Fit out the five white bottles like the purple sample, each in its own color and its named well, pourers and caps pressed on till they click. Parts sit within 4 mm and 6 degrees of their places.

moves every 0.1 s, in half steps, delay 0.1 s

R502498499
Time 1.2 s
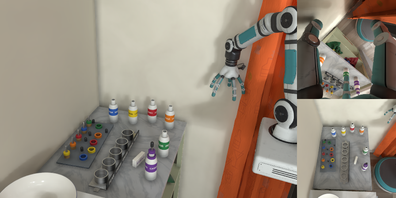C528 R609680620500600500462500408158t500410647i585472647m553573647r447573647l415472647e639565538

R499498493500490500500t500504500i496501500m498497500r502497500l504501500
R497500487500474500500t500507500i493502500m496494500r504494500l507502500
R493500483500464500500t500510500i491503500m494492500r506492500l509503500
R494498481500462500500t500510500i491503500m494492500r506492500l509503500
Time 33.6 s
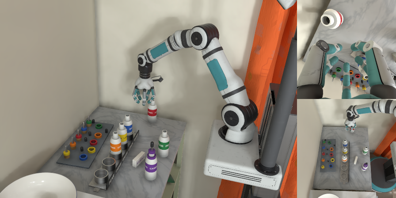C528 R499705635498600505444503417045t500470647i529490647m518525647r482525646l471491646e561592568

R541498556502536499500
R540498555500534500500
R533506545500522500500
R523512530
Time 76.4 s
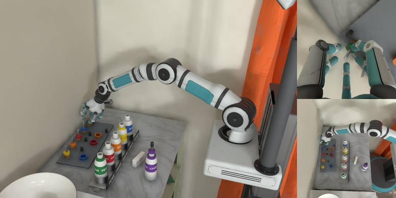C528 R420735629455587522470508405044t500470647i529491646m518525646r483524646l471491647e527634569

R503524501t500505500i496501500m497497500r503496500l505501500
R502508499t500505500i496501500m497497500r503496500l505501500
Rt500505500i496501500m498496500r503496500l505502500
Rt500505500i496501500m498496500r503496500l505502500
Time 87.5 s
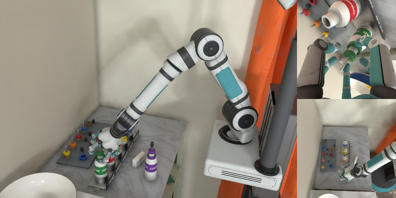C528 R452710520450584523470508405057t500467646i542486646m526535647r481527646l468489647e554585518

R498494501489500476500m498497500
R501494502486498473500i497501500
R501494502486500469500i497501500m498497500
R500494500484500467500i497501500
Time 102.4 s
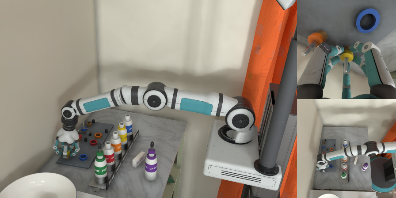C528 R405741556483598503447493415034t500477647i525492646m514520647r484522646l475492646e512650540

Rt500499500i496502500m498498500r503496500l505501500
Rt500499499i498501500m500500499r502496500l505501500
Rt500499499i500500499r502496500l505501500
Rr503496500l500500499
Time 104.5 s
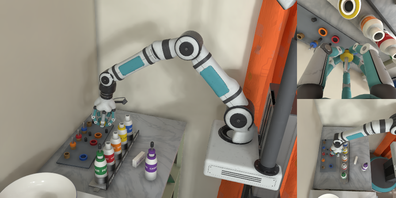C528 R451706574485599502448494415025t500479646i522493646m512517646r488516645l481494646e545593545

R584472534
R564484526
R543496517
R520502508
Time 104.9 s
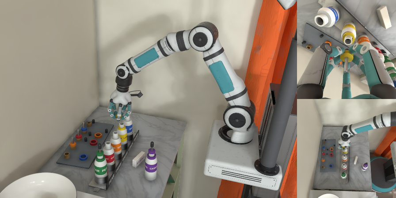C528 R469701582486599502448494415025t500479646i522493646m512517646r488516645l481494646e557585545

Rt500514493i478506487r510486491
R503498501
R503498501499500498500
hold
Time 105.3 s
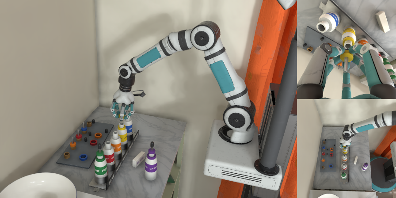C528 R471701583487599502448495415025t500479646i522493646m512517646r488516646l481494646e558585546

R503498501
R503500501
R503508501
R504518499503500501500
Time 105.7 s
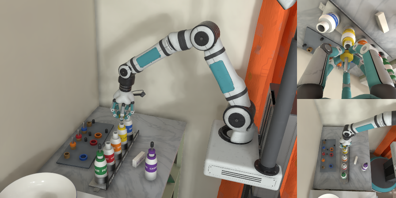C528 R471702583487599501448495415025t500479646i522493646m512517646r488516646l481494646e557585546

R504520499
R503516501
R501514502
R503514501
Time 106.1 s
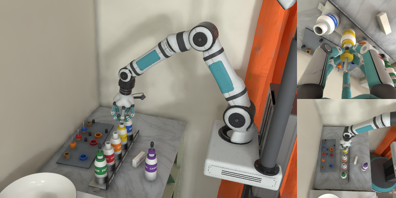C528 R471706582487599503448496415025t500479646i522493646m512517646r488516646l481494646e556586546

R503514501
R503516501
R503520501
R503522501r510487492l520508488
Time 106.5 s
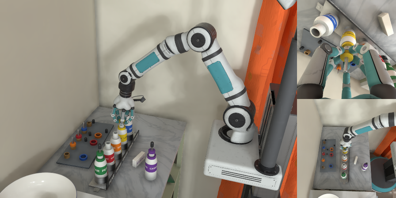C528 R471709582487599503448496415025t500479646i522493646m512517646r488516646l481494646e554587547

R503520501
R503522501
Rt500513493i479506489r512484489l520506488
hold
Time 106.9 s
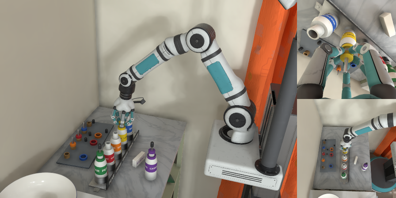C528 R471712583487599503448495415025t500479646i521494646m512518646r488516646l481494646e553588547

hold
R503514501t500507497i489503495m494491495r506492495l510503495
R503510501t500501500i499500500m499500500r500500501l500501500
R503506501t500499500i501500500m500501500l499500500
R503502501r500501500
R503500501t500499500m501500500r500500499
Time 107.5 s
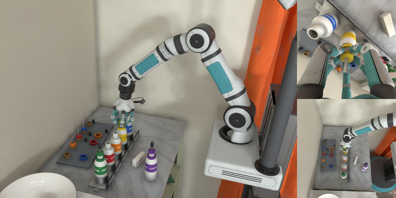C528 R471711583487599503448496415028t500478646i523493646m512519646r487518647l480494646e553588547

R503492501t500499500i501500500m501500500r499501499l499500500
R503472501t500497500i502499500m502501500r499502500l498499500
R503448501i502499499m501502499r499502499
R501422502m501501500r499501500l498499500
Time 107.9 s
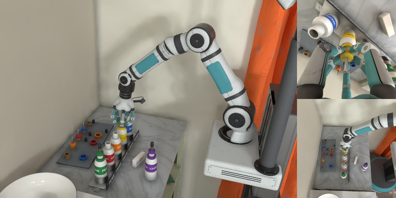C528 R471709583487599503448496415031t500476646i524493646m513520646r486519646l478493646e554587547

R495412511i500499500m501501500r498502500l497499500
R475438534502500503500t500499500i500499501m501501501
R453476559503500505500m501501501r499502501
R443516569506502505500
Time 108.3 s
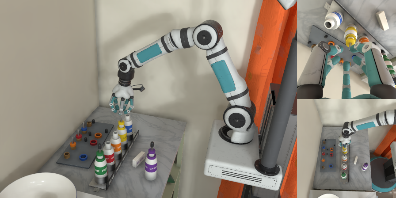C528 R469694586486599504448496415035t500474646i525492646m515521646r485521646l476492646e559584545

R441540570507502507500m501500500
R445550567508500509500l499500500
R447552568508500509500
R447552568507500510500
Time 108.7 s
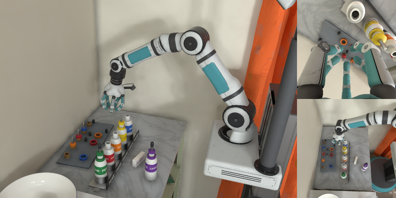C528 R455700601482598508447497415037t500473646i525492647m516522646r484522647l475492646e548594553

R445554567507500510500
R445554567508500509500
R445554567508500509500
R445552567508502509500
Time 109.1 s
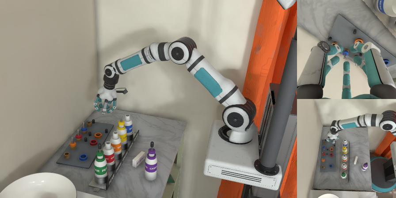C528 R443712616477596513448499415037t500473646i525492647m516522646r484522647l474492646e537608562

R446552566508502509500
R448552562506500508500
R453552559506500508500
R465544544
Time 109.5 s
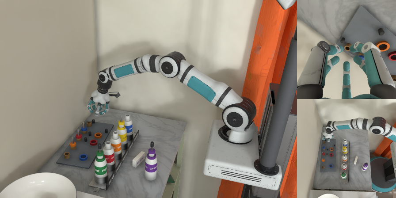C528 R430724631472594517447500415037t500473646i525492647m516522646r484522647l474492646e529628570

R480532524
R491516508
hold
hold
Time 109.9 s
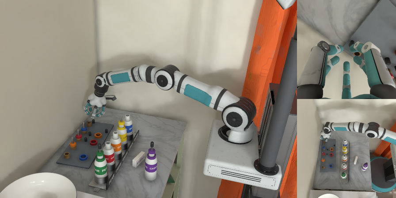C528 R425732637470594519447500415037t500473646i525492647m516522646r484522647l474492646e526643573

hold
hold
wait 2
R501498497
hold
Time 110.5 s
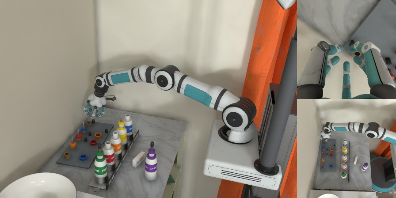C528 R425732637470593519447500415037t500473646i525492647m516522646r484522647l474492646e526643573

hold
hold
R504518499t500502500i497501500m498498500r502497500l503501500
R504538499t500504500i495502500m497496500r503496500l504501500
R504548499t500504501r503496500l504501500
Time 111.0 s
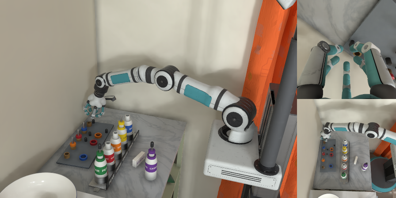C528 R424733637470593519447500415036t500474646i525492647m515521646r485521647l475492646e526644573

R502542499t500504501i495502500m497496500r503495500l504501500
R503532498t500504500i495502500m497496500r503495500l504501500
R503520498t500505500i495502500m497496500r503495500l504501500
Rt500505500i495502500m497496500r504495500l504501500
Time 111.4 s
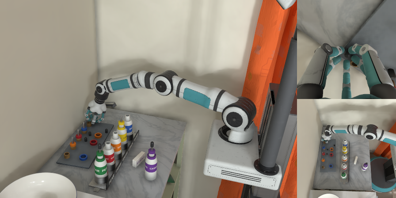C528 R425743637470593519447500415025t500479647i519494647m512517647r488516647l479493646e525650574

Rt500505500i495502500m497496500r504495500l504501500
Rt500505500i495501500m497496500r504495500l505502500
Rt500505500i494502500m497496500r504495499l505502500
Rt500501500i499500500m497496500r501499499l505502500
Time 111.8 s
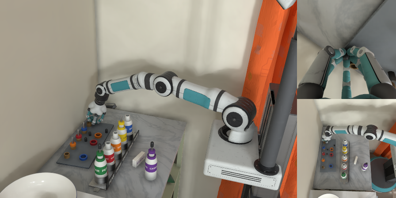C528 R425744637470593519447500415013t500485647i514496647m509512647r492511648l484495647e525651574

Rt500500499m497495499l500500499
Rt500505497i493502496m497496497r505493496l506501497
Rt500510496i487504493m494492494r508488493l511503494
Rt500512494i484505491m492490492r510486491l515505492
